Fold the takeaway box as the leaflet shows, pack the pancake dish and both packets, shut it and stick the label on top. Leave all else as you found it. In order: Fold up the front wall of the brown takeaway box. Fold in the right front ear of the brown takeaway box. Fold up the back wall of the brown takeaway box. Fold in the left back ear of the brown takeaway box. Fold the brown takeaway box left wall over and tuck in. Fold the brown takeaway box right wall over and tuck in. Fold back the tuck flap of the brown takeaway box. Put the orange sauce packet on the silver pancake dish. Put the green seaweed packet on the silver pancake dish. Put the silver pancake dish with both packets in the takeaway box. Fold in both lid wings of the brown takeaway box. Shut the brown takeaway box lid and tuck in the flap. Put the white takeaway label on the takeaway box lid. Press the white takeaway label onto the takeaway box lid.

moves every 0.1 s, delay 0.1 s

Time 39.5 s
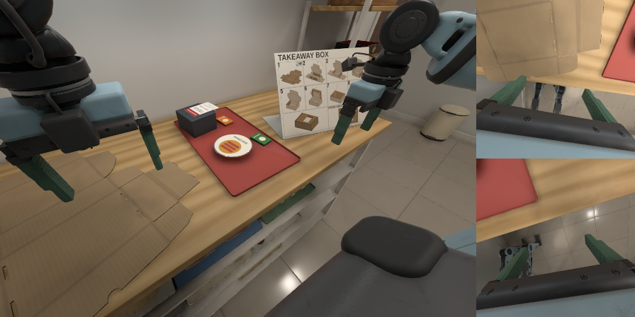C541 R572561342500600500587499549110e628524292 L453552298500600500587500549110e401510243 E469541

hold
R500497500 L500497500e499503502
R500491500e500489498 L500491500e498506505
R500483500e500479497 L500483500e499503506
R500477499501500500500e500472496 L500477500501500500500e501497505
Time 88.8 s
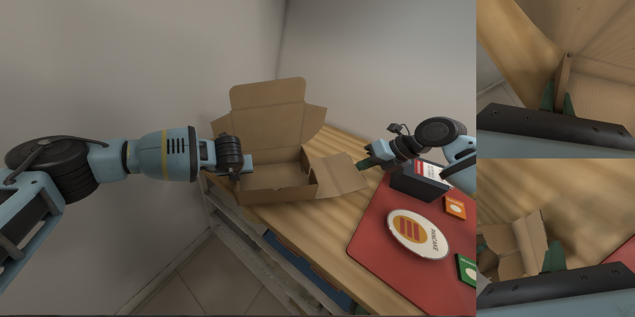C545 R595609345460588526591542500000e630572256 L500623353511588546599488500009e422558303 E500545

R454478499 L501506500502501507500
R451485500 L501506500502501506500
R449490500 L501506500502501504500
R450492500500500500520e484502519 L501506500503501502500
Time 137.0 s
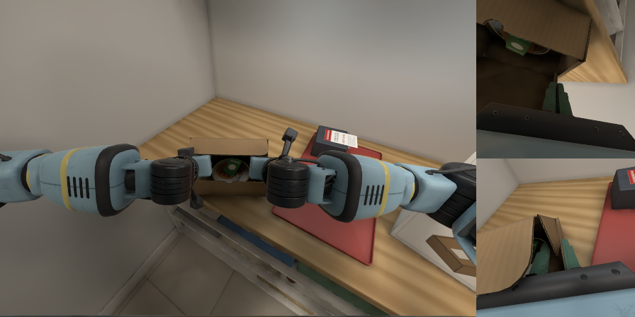C545 R522595343502558582599507492026e597566290 L470596346501557582400505497003e393554294 E500545

R513496460495503498500e506499497
R528491469490502499495e522490491 L501501500
R535483486484500500500e532481487
R533475500480499501488e532475487
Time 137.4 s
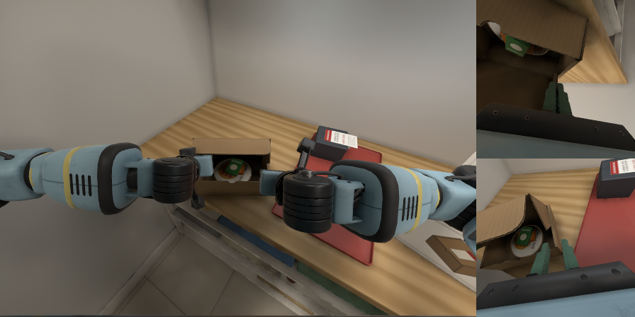C545 R529593327503566575599506491020e601566288 L471597346501558581400504498002e394554294 E500545

R522465511480498503500e521471492
R508460515480496505496
R491463517479496505500
R475470517478496505500
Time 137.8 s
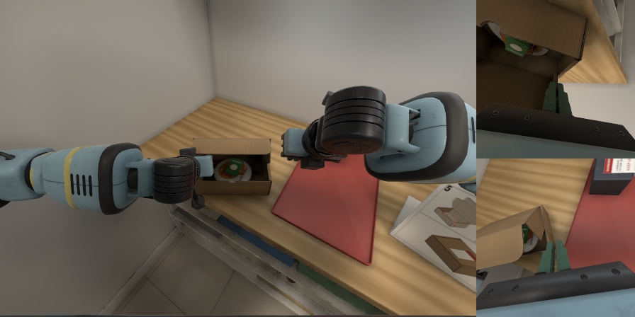C545 R536578332495585552599510493006e610555285 L471597346500558581400504498002e394554294 E500545

R462479516478496504500
R455486514480496504494
R453490513481497503500e449482520
R453492514482498503500e450476515
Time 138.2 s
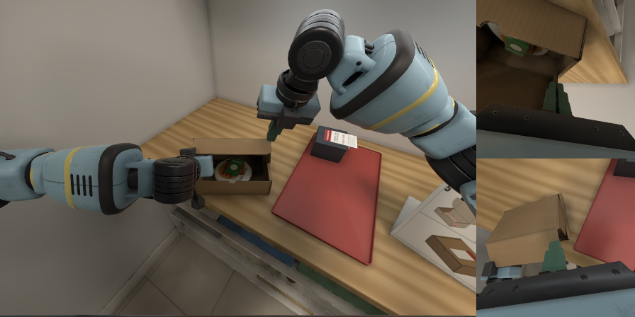C545 R519569338486597522599516495000e593549295 L471597346500558581400504498002e394554294 E500545

R454500513485498503500e450484511
R455510512490499502500
R463517509495500501500
R472519506 L500501500499500500524
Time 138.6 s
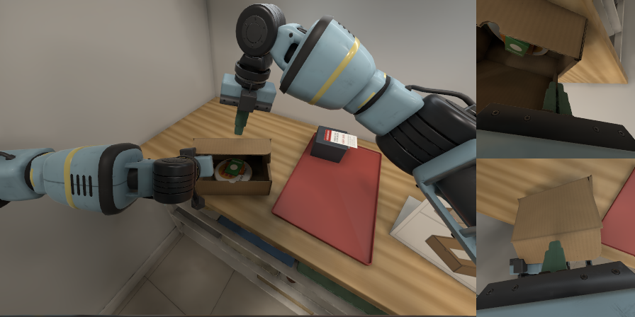C545 R499570344482598501598518494000e570542301 L471597346500558581400504498002e394554294 E500545

R485513504
hold
hold
L499500498
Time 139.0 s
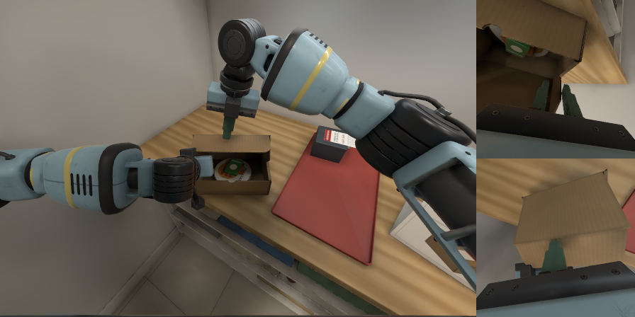C545 R494574345481598501598519494000e563544302 L471597346500559581400504498026e394554294 E500545

R500502500 L497499482500501500500
R500503500 L494499463e491499495
L483496462496502500500
R500503499 L471492474490502500505
